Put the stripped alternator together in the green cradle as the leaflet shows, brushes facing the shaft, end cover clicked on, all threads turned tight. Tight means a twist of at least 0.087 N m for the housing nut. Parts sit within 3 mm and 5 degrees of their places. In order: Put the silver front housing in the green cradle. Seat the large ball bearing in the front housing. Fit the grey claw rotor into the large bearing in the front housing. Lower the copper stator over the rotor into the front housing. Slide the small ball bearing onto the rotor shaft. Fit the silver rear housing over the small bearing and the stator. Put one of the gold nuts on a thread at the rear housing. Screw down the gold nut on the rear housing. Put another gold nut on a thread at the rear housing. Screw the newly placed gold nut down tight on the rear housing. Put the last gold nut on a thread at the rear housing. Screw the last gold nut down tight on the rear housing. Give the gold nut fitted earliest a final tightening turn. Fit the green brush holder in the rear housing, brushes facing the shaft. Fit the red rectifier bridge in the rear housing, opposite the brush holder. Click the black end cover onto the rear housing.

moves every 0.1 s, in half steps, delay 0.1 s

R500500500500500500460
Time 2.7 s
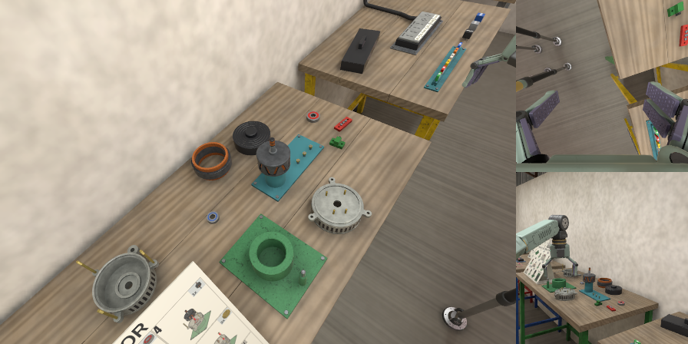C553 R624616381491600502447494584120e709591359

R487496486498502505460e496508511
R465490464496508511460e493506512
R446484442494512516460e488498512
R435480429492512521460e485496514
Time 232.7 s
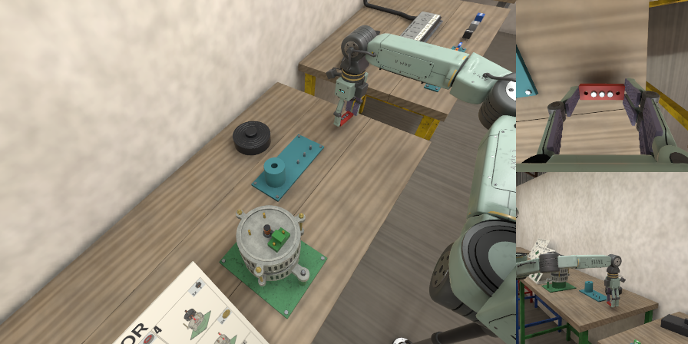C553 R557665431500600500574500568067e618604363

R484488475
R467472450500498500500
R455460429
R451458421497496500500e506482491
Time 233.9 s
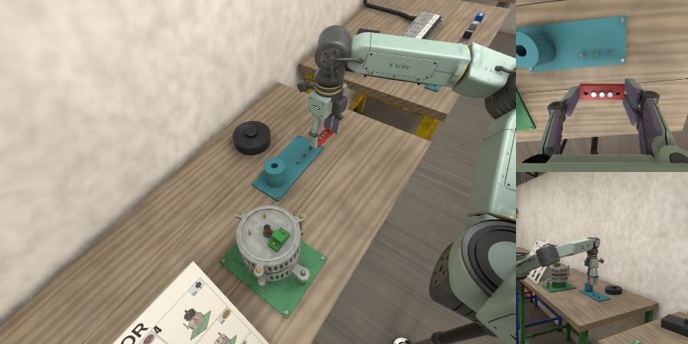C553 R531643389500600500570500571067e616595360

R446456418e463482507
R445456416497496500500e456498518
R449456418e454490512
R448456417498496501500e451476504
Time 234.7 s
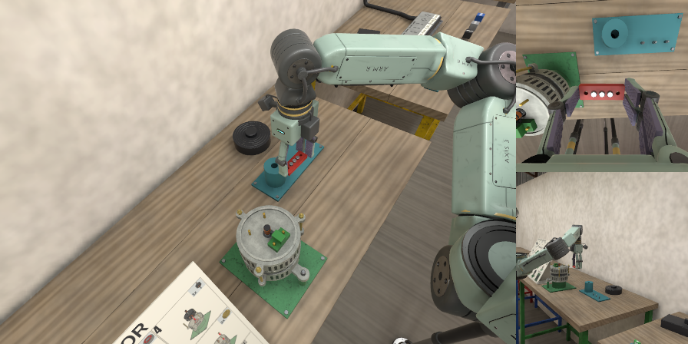C553 R508625353500600500567500575067e597588363

R443488410498496501500e422498509
R442494409e418492501
R443498410500498500500e413502500
R445500413e413504497
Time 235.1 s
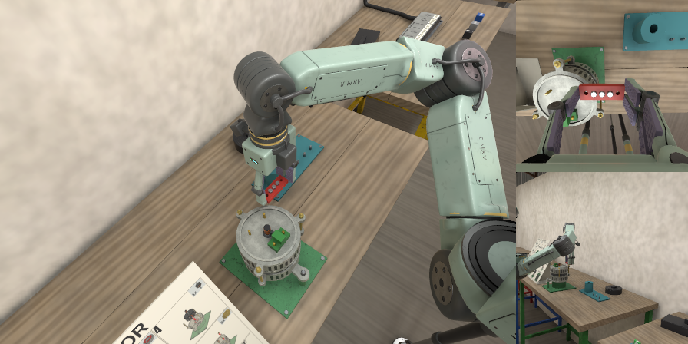C553 R496623334500600500565500576067e580585364

R456500431498498501500e431498491
R469500451498498501500e450500493
R484500475e470508500
R494500492
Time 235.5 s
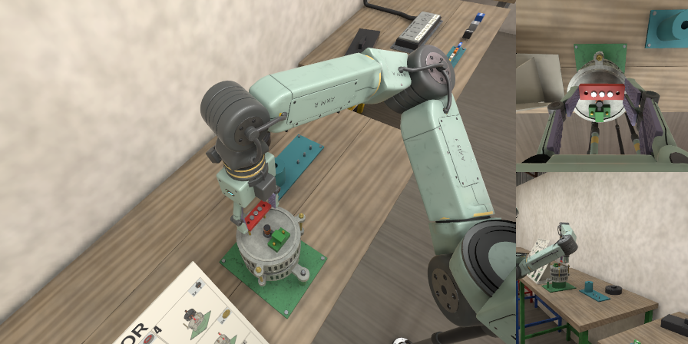C553 R488623320500600500564500577067e565585363

hold
hold
hold
R502508499
R504516499
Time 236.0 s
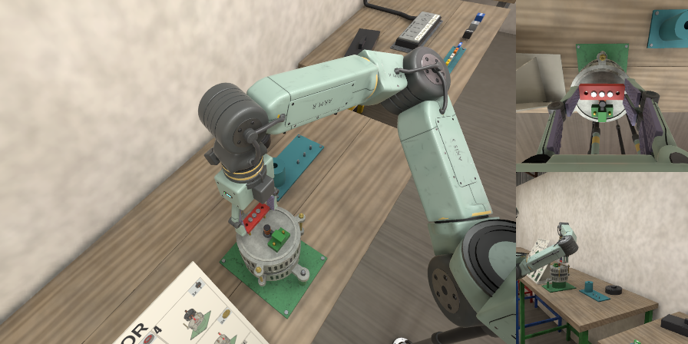C553 R488623320500600500564501577067e563586363

R503518500
R500516500
R500520500
R500524500
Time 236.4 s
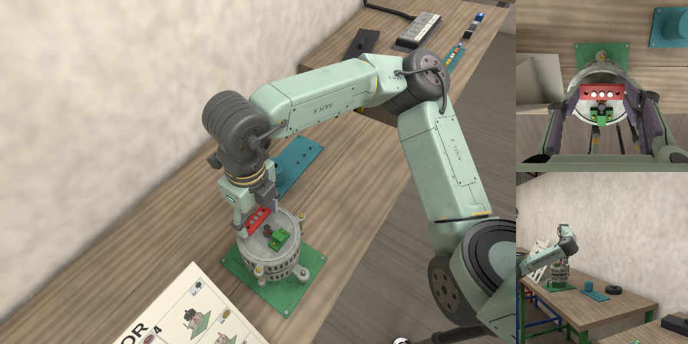C553 R488626320500600500564500577067e564587364

R500522500
R500516500
R500510500
hold
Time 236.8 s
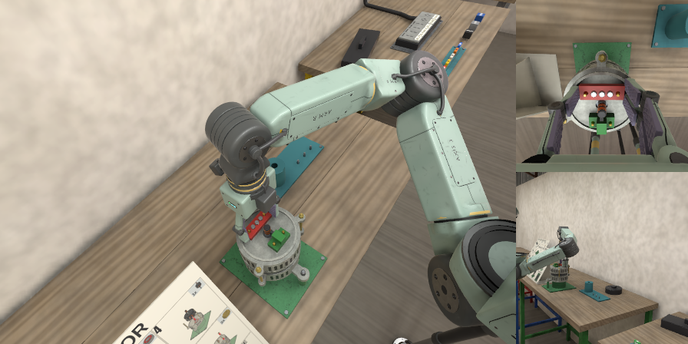C553 R488630320500600500564500577067e564589365

hold
R500504500499500498510
R500504500500500500509
hold
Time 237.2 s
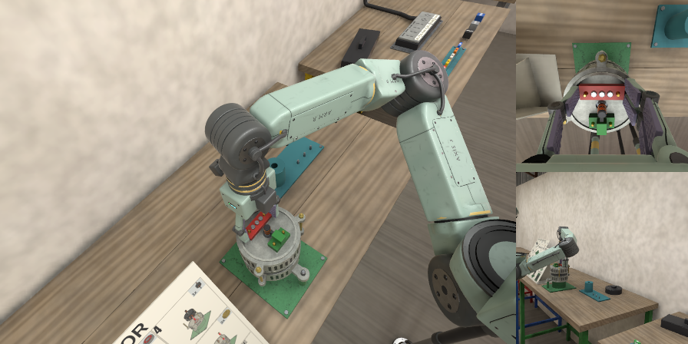C553 R488630320500600500564500577068e564589365

hold
hold
hold
R500490500
R500472500
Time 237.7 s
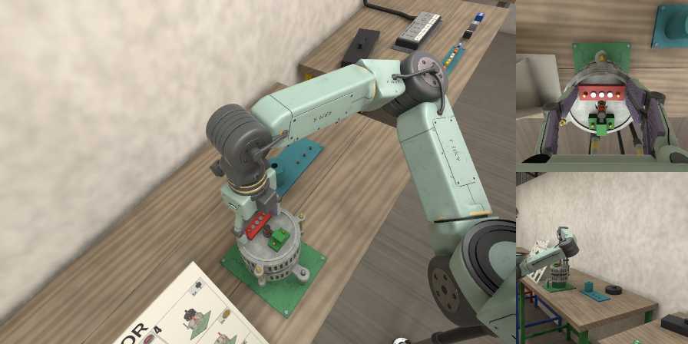C553 R488630320500600500564500577076e564589365

R500460500
R500460500
R498476517500504500484
R496500545499514498500
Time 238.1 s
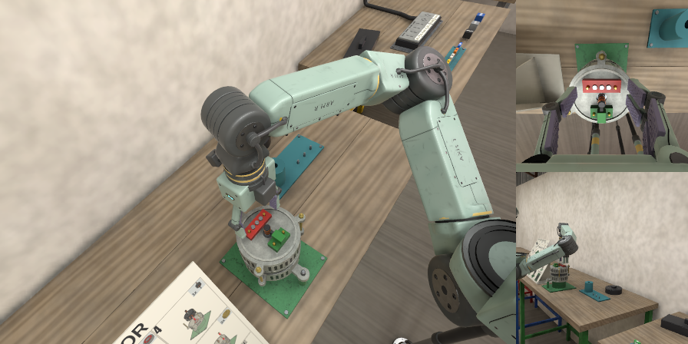C553 R488623320500600500564500577076e564586363

R495520574499522498500
R494530592500528500500
R492532603501530502500
R492532603501530502500e522524513
